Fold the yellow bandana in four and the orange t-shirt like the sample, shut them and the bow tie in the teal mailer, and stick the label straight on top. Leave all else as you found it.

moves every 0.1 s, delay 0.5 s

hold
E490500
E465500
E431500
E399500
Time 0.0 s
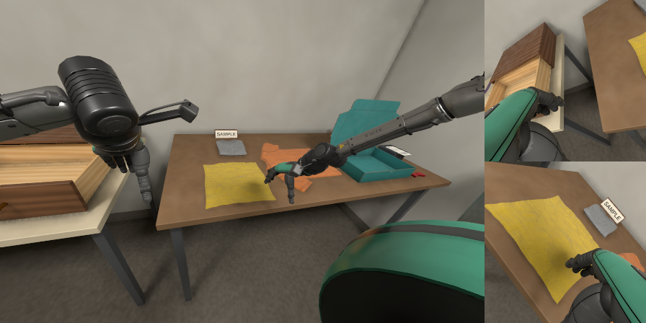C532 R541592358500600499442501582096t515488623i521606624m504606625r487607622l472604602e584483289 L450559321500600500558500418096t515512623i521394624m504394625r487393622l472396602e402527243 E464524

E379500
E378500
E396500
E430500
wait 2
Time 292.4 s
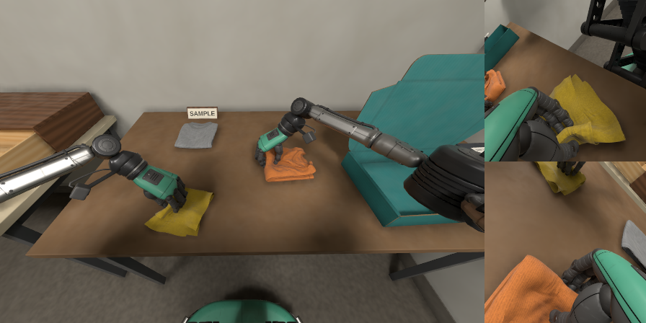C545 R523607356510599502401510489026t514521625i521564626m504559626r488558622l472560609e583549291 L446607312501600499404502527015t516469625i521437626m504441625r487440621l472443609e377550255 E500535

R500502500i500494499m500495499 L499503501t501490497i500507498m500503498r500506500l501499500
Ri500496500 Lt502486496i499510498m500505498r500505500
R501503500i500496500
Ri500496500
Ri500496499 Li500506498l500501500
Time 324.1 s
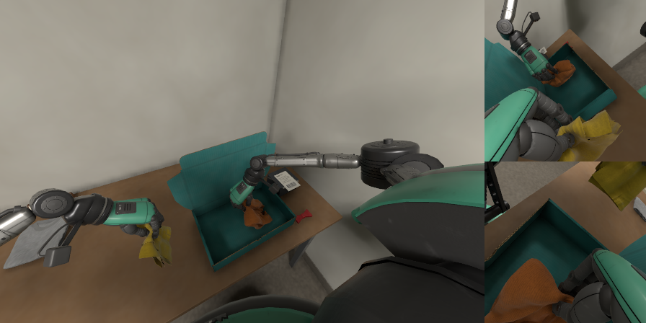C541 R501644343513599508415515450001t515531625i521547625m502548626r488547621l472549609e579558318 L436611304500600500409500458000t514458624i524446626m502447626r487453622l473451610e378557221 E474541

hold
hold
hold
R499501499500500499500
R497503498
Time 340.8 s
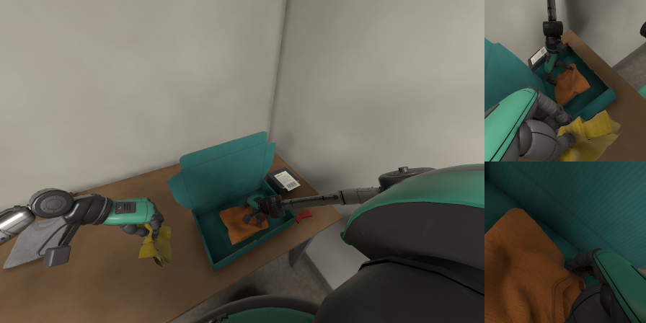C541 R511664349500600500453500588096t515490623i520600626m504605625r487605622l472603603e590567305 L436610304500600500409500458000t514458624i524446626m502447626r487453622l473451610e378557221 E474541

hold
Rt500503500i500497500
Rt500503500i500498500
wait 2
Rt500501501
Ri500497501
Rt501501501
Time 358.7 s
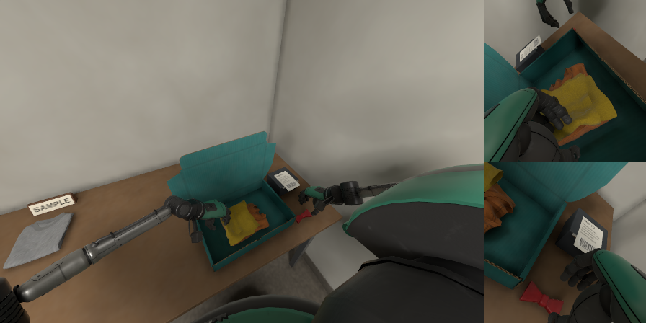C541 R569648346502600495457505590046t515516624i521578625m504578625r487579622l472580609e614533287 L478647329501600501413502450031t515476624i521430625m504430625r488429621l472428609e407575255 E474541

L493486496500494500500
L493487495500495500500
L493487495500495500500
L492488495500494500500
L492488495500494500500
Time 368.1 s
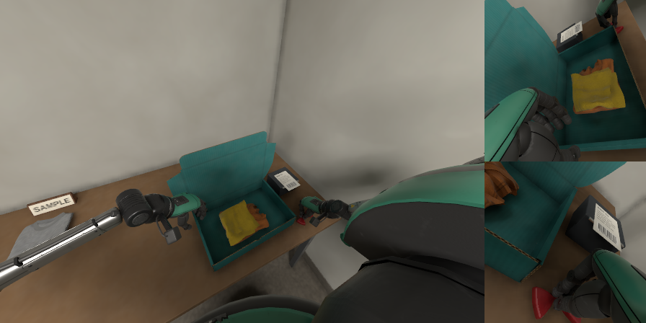C541 R568666348499600504457496590000t514537627i524549625m506552627r490540564l479539558e609546294 L461621319500600500437500423031t515476624i521430625m504430625r488429621l472428609e387563240 E474541

R500498500t502520494r500501497l500501498
R500494500498500499500l500501498
R500489501497500499500r500501498l500501498
R500485502496500498500
R499484501495500498500r499501499
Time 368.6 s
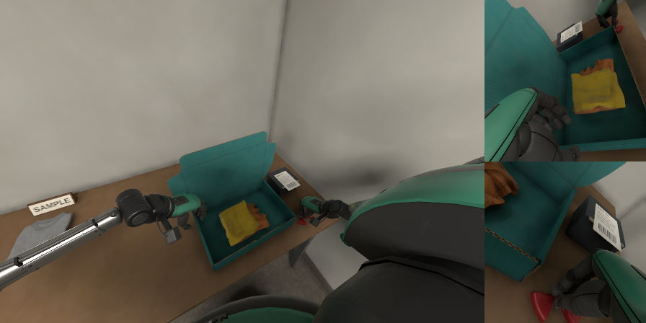C541 R569666348499600504457496590000t514539626i525550626m506552627r490540560l479540555e609546294 L461621319500600500437500423031t515476624i521430625m504430625r488429621l472428609e387563240 E474541

R498483501495500498500
R498483500494499498500r499501499
R497482501495498497500r500501499
R495481501495496497500
R493480500495495497500
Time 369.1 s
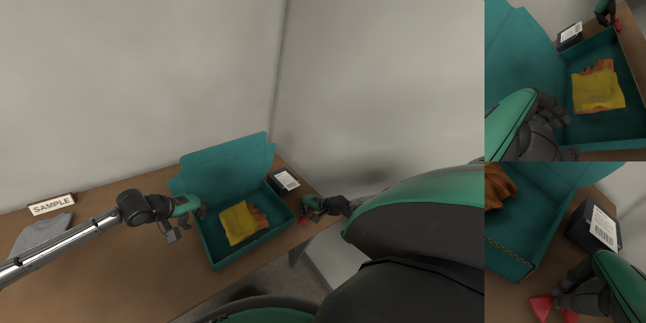C541 R569662348500600500457500590000t514539626i525550626m505552627r490541557l478541552e610543293 L461621319500600500437500423031t515476624i521430625m504430625r488429621l472428609e387563240 E474541

R491479500495493497500
R488479500494493497500
R486481501494492497500
R485484501494492497500
R485488501495491497500
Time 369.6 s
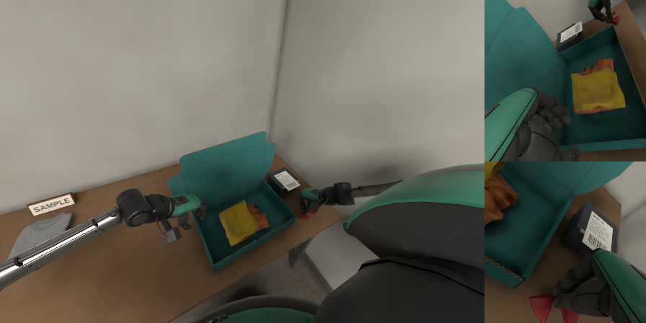C541 R567653348505599491455510589000t514539626i525550626m505552627r490542556l478541551e612538290 L461621319500600500437500423031t515476624i521430625m504430625r488429621l472428609e387563240 E474541

R486492501496491497500
R487496502498490498500
R488498501499490499500
R488499501500489500500
R488499501500489501500
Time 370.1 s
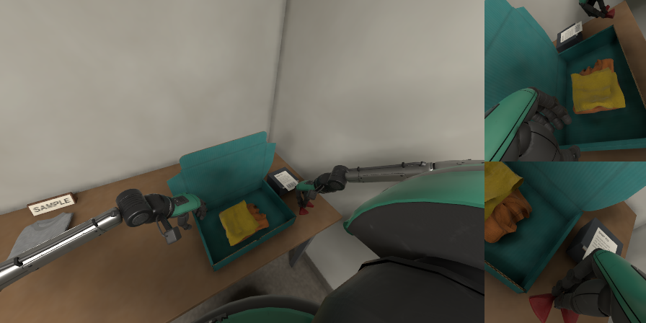C541 R562643348512598483445521581000t514539626i525550626m505552627r490542556l478541551e612535290 L461621319500600500437500423031t515476624i521430625m504430625r488429621l472428609e387563240 E474541

R487499501500488501500
R487499501500488500500
R487499501500488500500
R487499501500489500500
R488499501500489500500
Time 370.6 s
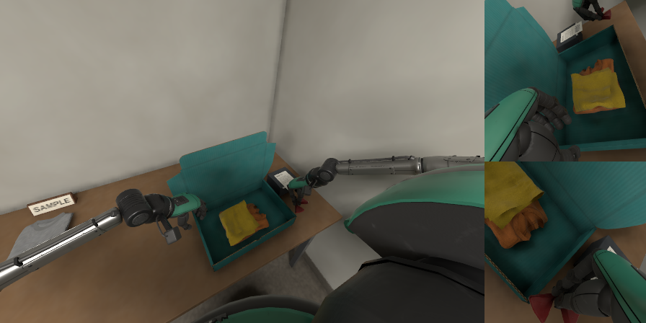C541 R555641349518597482433525569000t514539626i525550626m505553627r490542556l478541551e610538293 L461621319500600500436500423031t515476624i521430625m504430625r488429621l472428609e387563240 E474541

R488500501500488500500e495502508
R489500501500488500500
R488499502501488500500
R489500501500488500500
R489499501500489501500
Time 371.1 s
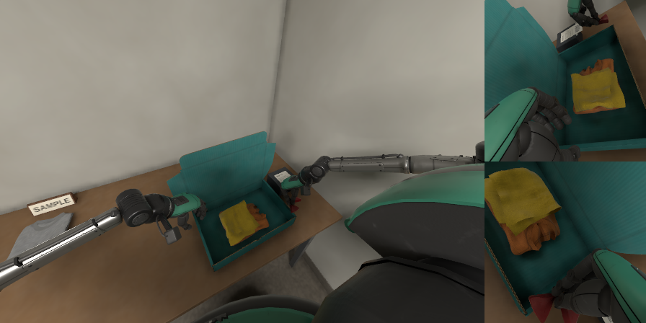C541 R549641350520597486420525554000t514539626i525550626m505553627r490542556l478541551e608540296 L461621319500600500437500423031t515476624i521430625m504430625r488429621l472428609e387563240 E474541

R489499501500489501500
R490499501501489500500
R490499502500489500500
R491500502500489500500
R490500501500489500500
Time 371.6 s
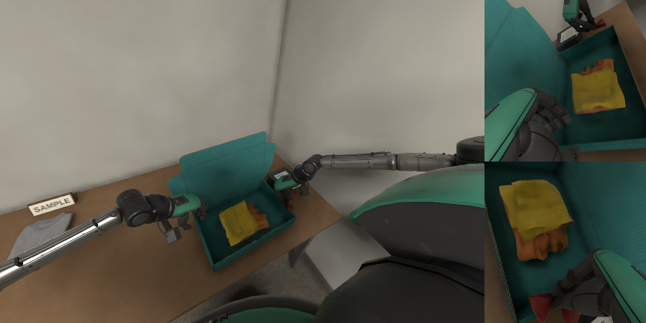C541 R543641351523597491410525536000t514539626i525550626m505553627r490542556l478541551e605543300 L461622319500600500437500423031t515476624i521430625m504430625r488429621l472428609e387563240 E474541

R491500501500489500500
R492499501500490500500
R493500501500490500500
R493502502500491501500
R493504502500491501500
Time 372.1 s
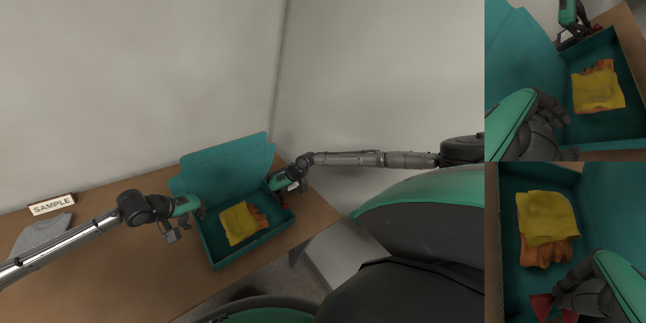C541 R538641352523597496404524518000t514539626i525550626m505553627r490542556l478541551e602545303 L461622319500600500437500423031t515476624i521430625m504430625r488429621l472428609e387563240 E474541

R494506501500492501500
R495507501500492500500
R495508501500492500500
R495508501501493500500
R496508501501494500500e493503506
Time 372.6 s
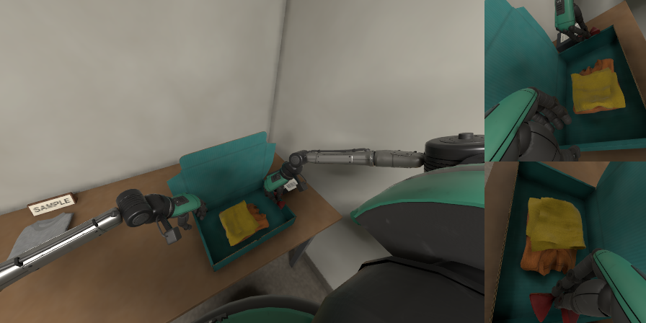C541 R534641353523597500403523500000t514539626i525550626m505553627r490542556l478541551e599547306 L461622319500600500436500423031t515476624i521430625m504430625r488429621l472428609e387563240 E474541

R497507501500494500500
R497506502500494501500
R497505501500495501500
R497504500500497500500
R499502500500498500500
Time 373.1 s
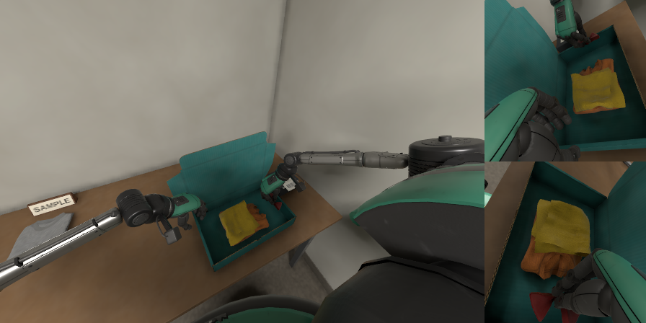C541 R531645353522597503404523487000t514539626i525550626m505553627r490542556l478541551e596550308 L461622319500600500437500423031t515476624i521430625m504430625r488429621l472428609e387563240 E474541

hold
R500500500500500500500
hold
hold
R500502501500499500500
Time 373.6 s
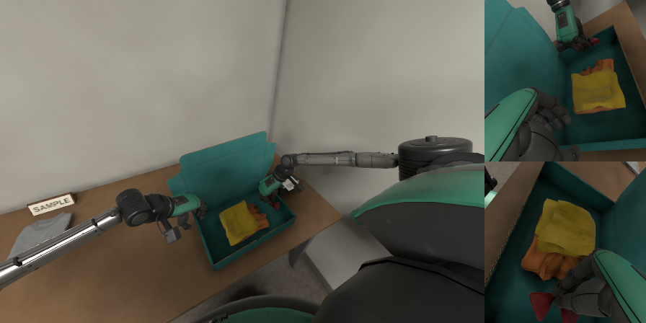C541 R530648354521598505405522478000t514539626i525550626m505553627r490542556l478541551e593552311 L461621319500600500437500423031t515476624i521430625m504430625r488429621l472428609e387563240 E474541

R499505502500497500500
R498509503500495500500
R498511503500494501500
R498513503499494501500
R498514503499494501500
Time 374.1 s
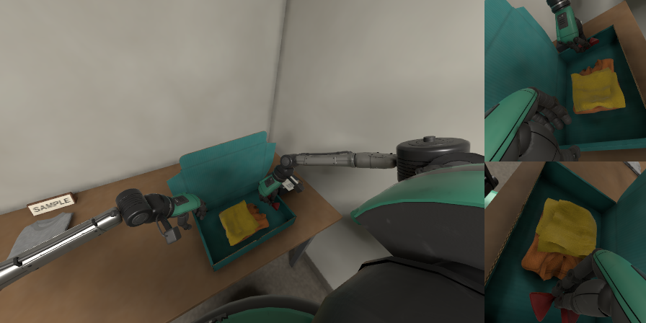C541 R530648354521598505405522478000t514539626i525550626m505553627r490542556l478541551e592552311 L461621319500600500437500423031t515476624i521430625m504430625r488429621l472428609e387563240 E474541

R499516503500494500500
R500516502500495501500
R499516501500496502500
R500515501499497502500
R500513501
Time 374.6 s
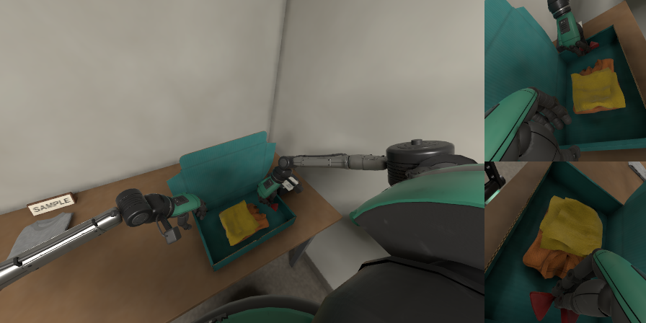C541 R529653356520598507407521470000t514539626i525550626m505553627r490542556l478541551e589555312 L461621319500600500437500423031t515476624i521430625m504430625r488429621l472428609e387563240 E474541

R500510500500499501500
R500506500
R500502500
hold
hold
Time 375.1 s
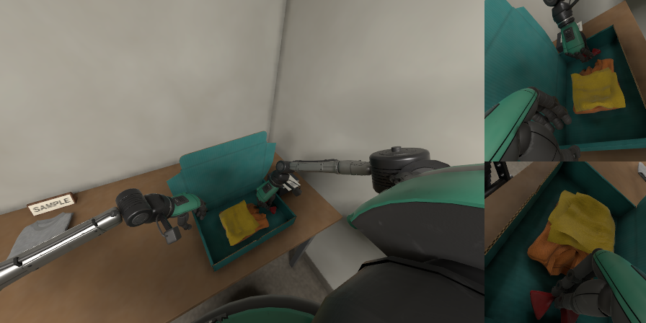C541 R528661357517598507409519462000t514539626i525550626m505553627r490542556l478541551e584561314 L461621319500600500437500423031t515476624i521430625m504430625r488429621l472428609e387563240 E474541

Rt502517495i497494498m500492496r500500501
Rt501503498i500507501m501503498r500499502l500500502
Rt501488499i499517501m501515499r500498505l501498507
Rt502486498i500519501m500517498r500498508l500499505
Rt501482497i499518498m500516498r500499507l500499503
Rt500489499i499510498m500508499l500500502
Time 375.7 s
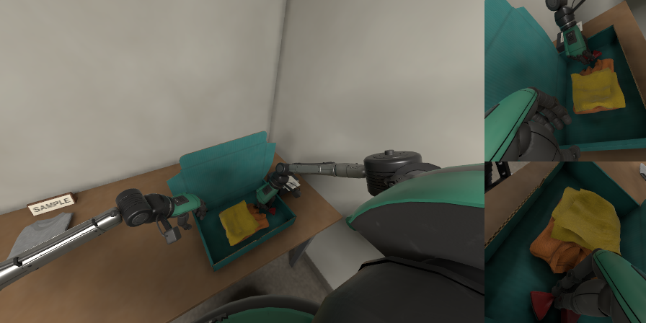C541 R528664357516598507410518461000t514539626i525550626m505553627r490542556l478541551e582563314 L461621319500600500437500423031t515476624i521430625m504430625r488429621l472428609e387563240 E474541

Rt500495500i499504499m500502500r500500502
hold
Rt500501500l500500501
hold
hold
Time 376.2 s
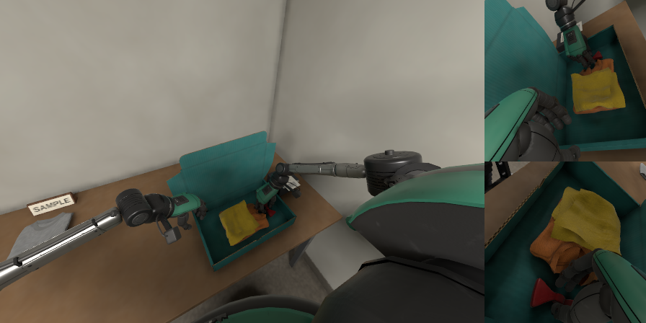C541 R528664357516598507410518461027t516527625i524568627m506569625r490540564l478540557e582562314 L461621319500600500437500423031t515476624i521430625m504430625r488429621l472428609e387563240 E474541

hold
R500494500l501499501
R500488500
R500482501499501500500
R500479501e507487501
R500476500500502501500
R500475500500502501500
R500476500499504501500
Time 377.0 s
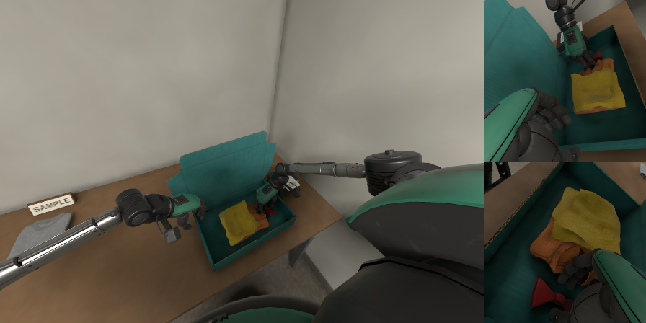C541 R528663357516598507410518461035t515522624i524572626m506572625r490540566l478540559e583562313 L461621319500600500437500423031t515476624i521430625m504430625r488429621l472428609e387563240 E474541

R500476500499505501500
R502476500500508501500
R502477500500510501500
R503479500499510501500
R504481500499510501500
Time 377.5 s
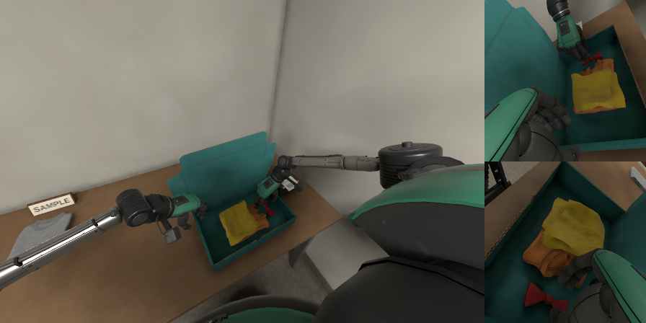C541 R528653357516599506409517463035t515522624i524572626m506572625r490540566l479539560e588556313 L461621319500600500437500423031t515476624i521430625m504430625r488429621l472428609e387563240 E474541

R504484500499509501500
R504486499500508501500
R503489499500507501500
R503491500500505501500
R502495500500503500500
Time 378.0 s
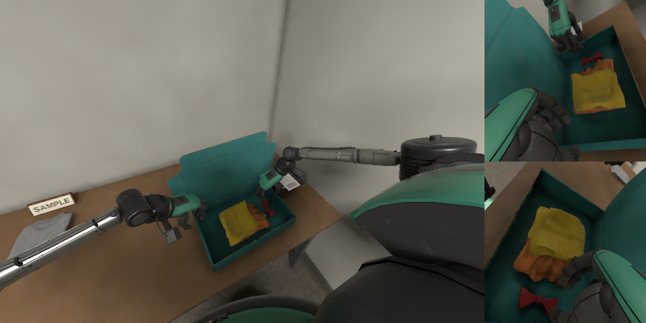C541 R529641357515599504404515476034t515522624i524572626m506572625r490540566l479539560e594551310 L461621319500600500436500423031t515476624i521430625m504430625r488429621l472428609e387563240 E474541

hold
hold
hold
Rt500499500i500501500
Rt499492502i500510502m500506501r500499505l500500501
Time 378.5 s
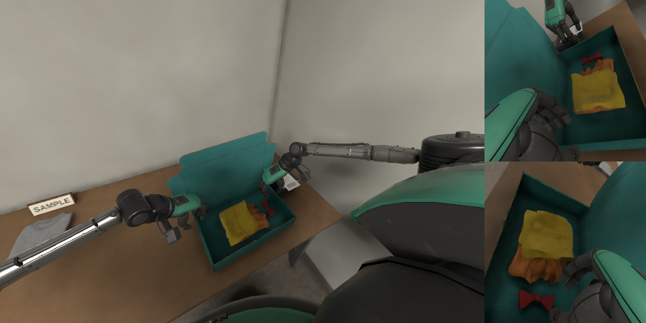C541 R531634357514599501402514489034t515522624i524572626m506572625r490540566l479539560e598547307 L461621319500600500436500423031t515476624i521430625m504430625r488429621l472428609e387563240 E474541

Rt499480502i499518502m499517502r499502527l501498514
Rt500472500i498528499m498527501r496528551l499510538
Rt501474497i498524497m498524500r497558549l495541547
Rm499519498r498559529l491561530
Ri499506498r500542506l494552507
Rt500497499r501516498l498527495
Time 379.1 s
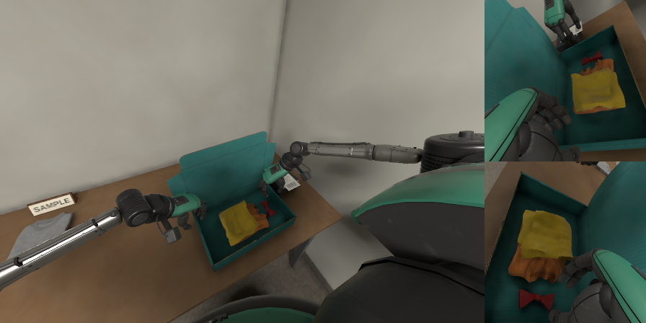C541 R531634357514599501401514490043t515518625i524578627m506574626r490539569l479539560e599547307 L461621319500600500437500423031t515476624i521430625m504430625r488429621l472428609e387563240 E474541

Rr500508498l501510496
Rr500504499l500506497
R501498501500501501500t500510501i500497500m500495500r500496500l500497502 L500498499500499500500t500505500i500495500m500495500r500495500l500495500
R503494501500503501500t500516501i500492500m500489500r500489500l500491504 L499496499500497500500
R505489502500506501500t500516501i500491500m500488500r500488500l500491504 L497493499500495500500
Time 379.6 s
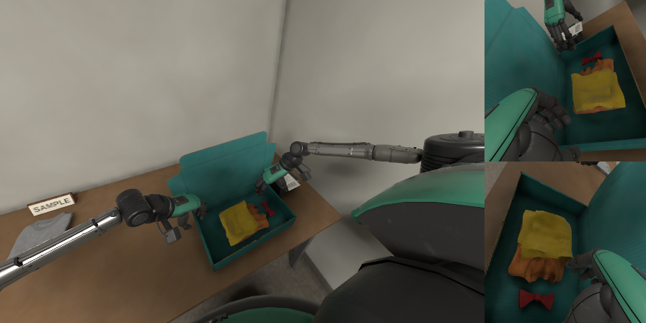C541 R531634357514599501401514490096t515489623i521604625m504605625r487601623l472596606e599547307 L461621319500600500437500423031t515476624i521430625m504430625r488429621l472428609e387563240 E474541

R506486503500507501500t500513500m500488500r500488500l500493503 L496491499500494500500
R506484504500508501500t500513500i500493499m500488500r500488500l500492502 L496490499500493500500
R507483504500509501500t500513500i500491499m500488500r500488500l500487501 L495489499500492500500
R507482504500510501500t500506500i500490500m500488500r500488500l500487501 L495488500500492500500
R508481504500511502500t500503500i500488500m499490500r500495500l500496500 L494487500500491500500
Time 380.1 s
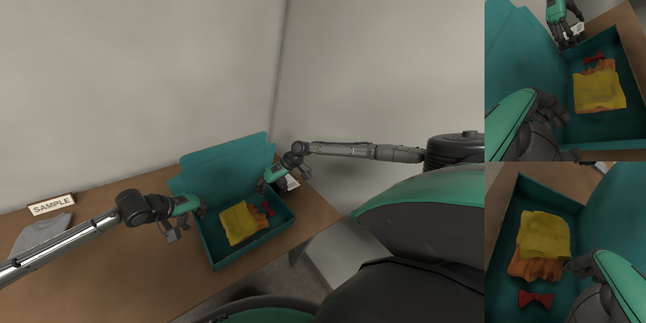C541 R532633357513599501401513493082t515500624i521595627m504599625r487598622l472596607e599546306 L461620319500600500439500421039t515480624i521426625m504425625r488425621l472423609e387563239 E474541

R508480505500512502500t500502500i500495500m499495500r500495500l500497500 L494487500499490500500
R509480505500512502500i500495500m500496500r500497500 L494486500499490500500e497494500
R509479506500513502500t500501500m500499500 L494486502500489500500e498494501
R509479506501513502500t500510498i500493499m500496499r500498500 L493486502500489500500
R508479506501514502500t500501500i500499500m500499500 L494486502500488500500
